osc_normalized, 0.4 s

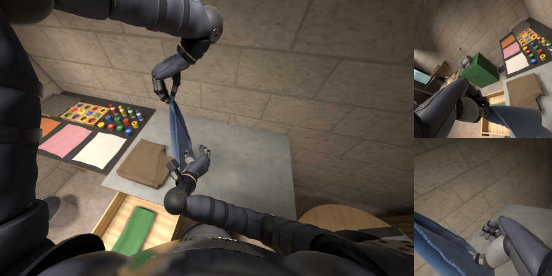R 428 54 1144, 84 33 -42, 37 -93 0, 38, tips 15 20 125, 21 74 125, 4 73 125, -13 74 122, -28 76 109. L 507 127 1348, -16 12 -98, 12 -98 -14, 0, tips 12 -37 125, 21 -50 126, 3 -51 126, -13 -47 121, -28 -49 109. Base. Head 0 53. Camera 124 0 1626, 61 0 -80, 0 -100 0

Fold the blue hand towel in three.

[0.152, 0.064, -0.075, 0.000, 0.000, 0.000, 0.20, 0.000, 0.000, 0.000, 0.000, 0.000, 0.000, 0.000, 0.000, 0.000, 0.000, 0.000, 0.000, 0.000, 0.000, 0.000, 0.000, 0.000, 0.000, 0.000, 0.000, 0.000, 1.00, 0.000, 0.000, 0.000, 0.000, 0.000, 0.000, 0.000, 0.000, 0.000, 0.000, 0.000, 0.000, 0.000, 0.000, 0.000, 0.000, 0.000, 0.000, 0.000, 0.000]
